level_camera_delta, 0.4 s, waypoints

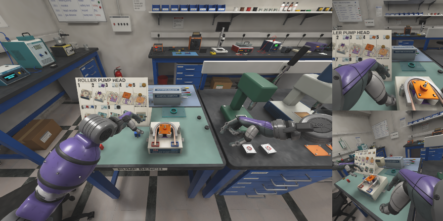R 237 361 252, -68 71 -19, -27 0 96, 26, tips 15 18 124, 15 75 125, 6 44 74, -10 40 66. L -125 411 351, 51 84 18, 30 3 -95, 54, tips 15 -14 124, 24 -82 126, 6 -84 125, -10 -40 66. Base. Head 0 41. Camera 546, 0 66 75, 100 0 0

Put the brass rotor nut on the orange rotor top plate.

R500500500t500500500i500500500m500500500r500500500 L354531484491501524486t500494500i500508500m500510500r500500500 B500500500
